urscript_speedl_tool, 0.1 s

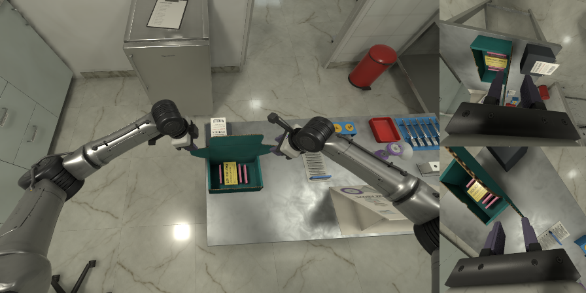R 204 630 279, -29 93 22, 48 -5 87, 34. L -99 633 295, 26 97 1, -5 0 100, 34. Base. Head 13 66. Camera 870, 0 91 40, 100 0 0

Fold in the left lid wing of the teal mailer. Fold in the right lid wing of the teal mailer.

speedl(in_tool([-0.007, 0.044, -0.009, 0.26, -0.09, -0.67]), a=5) # right
rq_move(164) # right
speedl(in_tool([0.000, 0.000, 0.000, 0.00, 0.00, 0.00]), a=5) # left
rq_move(163) # left
set_base([0.000, 0.000, 0.00])
set_head([0.00, 0.00])
